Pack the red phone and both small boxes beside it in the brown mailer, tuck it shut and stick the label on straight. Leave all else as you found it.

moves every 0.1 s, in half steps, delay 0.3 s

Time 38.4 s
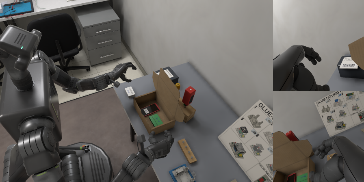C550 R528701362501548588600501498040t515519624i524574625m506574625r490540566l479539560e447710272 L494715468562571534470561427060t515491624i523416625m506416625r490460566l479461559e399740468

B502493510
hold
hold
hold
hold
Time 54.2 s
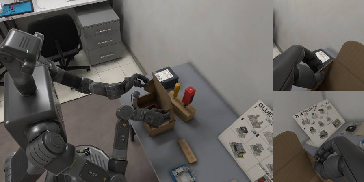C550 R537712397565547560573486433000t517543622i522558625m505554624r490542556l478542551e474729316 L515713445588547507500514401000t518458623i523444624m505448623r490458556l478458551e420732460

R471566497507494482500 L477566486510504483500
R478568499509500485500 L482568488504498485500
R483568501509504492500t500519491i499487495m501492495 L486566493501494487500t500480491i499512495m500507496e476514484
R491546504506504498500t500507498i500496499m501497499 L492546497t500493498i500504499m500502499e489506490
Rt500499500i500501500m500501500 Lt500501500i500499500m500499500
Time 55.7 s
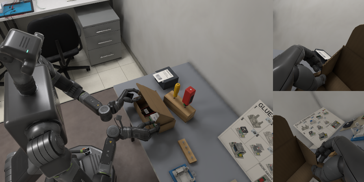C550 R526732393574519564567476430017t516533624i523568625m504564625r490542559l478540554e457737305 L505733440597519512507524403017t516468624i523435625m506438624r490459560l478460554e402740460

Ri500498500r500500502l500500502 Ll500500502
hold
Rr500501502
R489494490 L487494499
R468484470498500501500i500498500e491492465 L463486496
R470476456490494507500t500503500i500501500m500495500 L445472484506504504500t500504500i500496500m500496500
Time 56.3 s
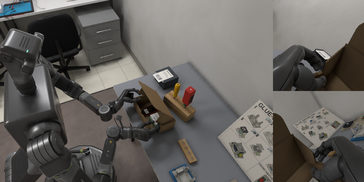C550 R526732393574519564567476430021t515529624i524567625m506564625r490539565l478539559e457737305 L505733440597519512507524403020t515471624i523436626m506436625r490460566l478461559e402740460

R496472451477482517500i500501500 L441454469515506509500
R531474461465472524500t500503500m500495500 L453440457524510516500e498498510
R553478477461466526500t500503500m500495500 L478432449533512521500e524492505
R567484495460464524500t500503500m500495500 L500432445538516523500e543490499
R572486506462462523500t500503500m500495500 L512434442540516522500e554488490
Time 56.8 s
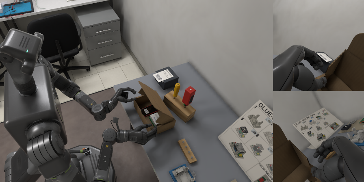C550 R522729385569528566572475435017t515531624i524567625m506561625r490540566l478539559e457733294 L496727437597522511504528404025t515473624i523433626m507433625r490460566l478461560e397741461

R573488517466458521500t500503500m500495500 L519436442542516521500e562486486
R572488526469454520500t500503500m500495500 L521436443542516521500e567482484
R571492533473450518500t500503500m500497500 L524440444542516521500e569478483
R569494538476448515500t500503500 L526442445542516521500e571472483
R565498544483446512500t500503500 L528446449541516519500e571468483
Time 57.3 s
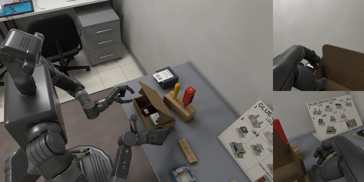C550 R537726384538562568593476471009t515536624i524567625m506553625r490540566l478539559e475712283 L494711423593537509485557419028t515475624i524432626m507432625r490460566l478461560e407738460

R555502548488448507500t500503500 L530452454538516518500e565466483
R549506548493452503500t500503500 L531460461536514517500e558466484
R537510550496456500500t500503500 L533464466531512517500e555464485
R528516551499458498500t500507497i499496499m499496498r500500499l500500499 L534470468531510517500e551462487
R522520551505458496500t499502500i500497500m500499500r500499500l501500500 L537474469530510515500e549460488
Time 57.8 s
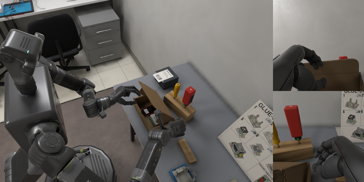C550 R552727393499577564597486518004t515540624i524567625m507551625r490540566l478539560e490694289 L501698409586549512464576447028t515475624i524432626m507432625r490460566l478461560e425731455

R516524552508456494500i500496501e508554584 L542476471531512517500
R508530549512456493500i500497501e500566591 L545478472532512519500
R500520535511470495500i500495500 L529484481521508513500
Ri500493500r500501500 L509492492509504505500
R494498502501498497500i500494500
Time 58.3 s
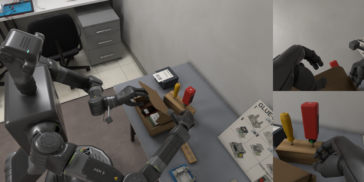C550 R559731405477577560584484553001t515542624i524564625m506551626r490540566l479539559e497694306 L511692401580557520448581473028t515475624i524432626m507432625r490460566l478461560e438721452

Ri500494500
Ri500493499
Rt500505498i500497499m499497498r500500498l500501499
Rr500500497l500500498
Rl500500497 L497498503
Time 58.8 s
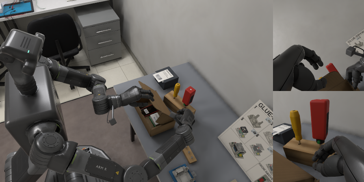C550 R559734409471574560575479562000t515542625i524556626m507551626r490540566l479539559e497700314 L515690398577560522442580484028t515475624i524432626m507432625r490460566l478461560e442717451

Rr500500497
Rt500504499l500501498
Rr500501498
Rl500501499
hold
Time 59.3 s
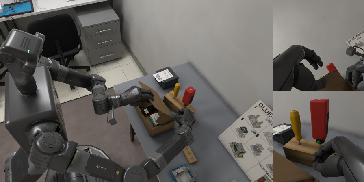C550 R559734409471574560575479562000t515543624i524553625m506551625r490540563l479539556e497700314 L515690398577560522442580483028t515475624i524432626m507432625r490460566l478461560e442718451

R497502503 L502502504i500501500
R492510512 L510510509t500493499i500504499m500504499r500500499l500500499
R489516516 L518518512501500497500t500499500i500502500m500502500r499500500l501500500
R490516513r499500499 L519524514500502496500t500497500i500505500m500505500
R493510505 L518526512501502493500t500498501m500504501
R494506502 L517526510502500490500i500505500m500505500
R496504502 L511520506502500490500t500497500
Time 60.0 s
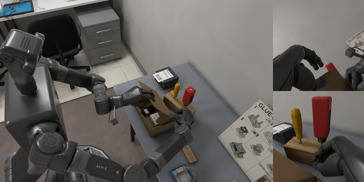C550 R558736411470574560575479562000t515543624i524553625m506551625r491541561l479540555e496701315 L517692400577559522443580484021t515471624i524434625m507434625r490460566l479461559e441718452

L504512505t500495499i500503499m500504499
Lt501485495i499508497m499508497r500500497l500500498
Lt500499500i500501500m500501500r501500500l500500501
Lt500495499i500502500m500502499r500500499l500500499
Lt501488496i499506498m500505498r500499498l500499498
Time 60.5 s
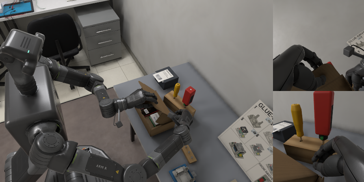C550 R558738412471574560575479562000t515543624i524553625m506551625r490541561l478540555e496702316 L522698401581554523448584485013t515468624i524440625m507440625r490460566l479461559e438720455

Lt503475489i498514495m499512494r500500497l501500497
Lr500500497l501499497
R496498500 L496498502501500493500t503478490i498513495m499510495r500500497
L496500500506500478500i497513495m499511495l500500498e493502509
L496502500511500465500t502478489r500500497l500500498
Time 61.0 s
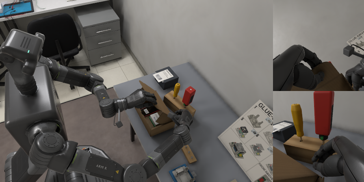C550 R557738412471574560575479562000t515543624i524553625m506551625r490541561l478540555e496702316 L522698402581554523448584485000t516459622i523445624m506446623r490460563l479460557e438720455

R496498500 L496504502513500460500l500500498
L496508500513500460500
R496498500 L491512499510500458500i497514494m501511494r500499498l500499498e492504506
R496498500 L488514497510500458500e496502502
R495498498 L488518497512500458500e499502498
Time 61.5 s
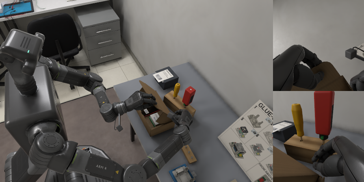C550 R557739412471574560575479562000t515543624i524553625m506551625r490541561l478540555e496702316 L522698402590536526465593490000t516458622i523445625m504447624r490460559l479460554e435722457

L488520498512500458500t503478490r500499499l500499499e501502493
R496496500 L491520499512500458500
L494520501512502458500
R494498501 L495522498512502458500r499499499
L496522500509500466500
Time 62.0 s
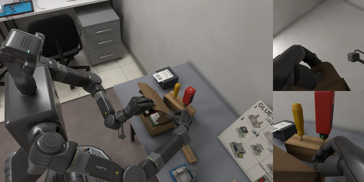C550 R557739411471574560575479562000t515543624i524554625m506551625r490541561l478540555e495702315 L520701401596500528500600500000t515458622i523444625m505446624r490459557l478459552e434723457

L496520500505500481500
Rm500497499 L498522501501500493500
R494498501 L499524503m500513493r500499500
L502526504
L503526503t503481491i497515493m499515492
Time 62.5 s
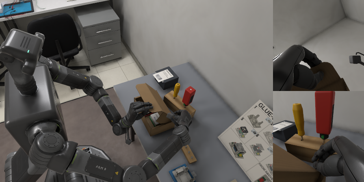C550 R556739411471574560575479562000t515544624i524554625m506551626r490541561l478540555e495702314 L518706400592470526529595508000t515458622i523445625m506445624r490458556l478458551e436723451

Ri499498499 L505528502
L506528504
L504524505
Lt504479490i499512495m496513493
Rm500497498
